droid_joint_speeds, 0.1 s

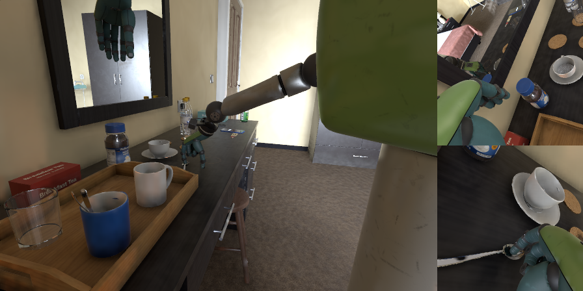R joints 71 6 -104 47 67 -35 31, 682 8 20, -5 -3 -100, 90 44 -6, 49, tips 15 3 124, 15 89 125, 7 44 74, -10 40 66, -21 39 59. L joints 77 49 -57 108 57 -94 53, 577 231 378, 0 0 -100, -100 -7 0, 96, tips 15 12 123, 21 -106 124, 4 -106 125, -13 -107 122, -28 -104 102. Camera -56 310 324, 84 -46 -28, -48 -88 3

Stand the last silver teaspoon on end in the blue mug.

[0.00, 0.00, 0.00, 0.00, 0.00, 0.00, 0.00, 0.49, 0.000, 0.000, 0.000, 0.000, 0.000, 0.000, 0.000, 0.000, 0.000, 0.000, 0.000, 0.000, 0.000, 0.000, 0.000, 0.00, 0.00, 0.00, 0.00, 0.00, 0.00, 0.00, 0.00, 0.000, 0.000, 0.000, 0.000, 0.000, 0.000, 0.000, 0.000, 0.000, 0.000, 0.000, 0.000, 0.000, 0.000, 0.000]
